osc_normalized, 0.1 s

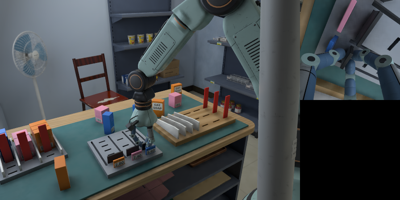R 384 168 903, -3 1 -100, 100 -6 -3, 10, tips 0 -18 147, 10 5 146, -9 6 145. Base. Camera -195 536 1378, 76 -52 -40, -57 -82 -3

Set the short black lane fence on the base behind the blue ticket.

[0.000, 0.000, 0.000, 0.000, 0.000, 0.000, 0.67, 0.000, 0.000, 0.000, 0.000, 0.000, 0.000, 0.000, 0.000, 0.000, 0.000, 0.000, 0.000]
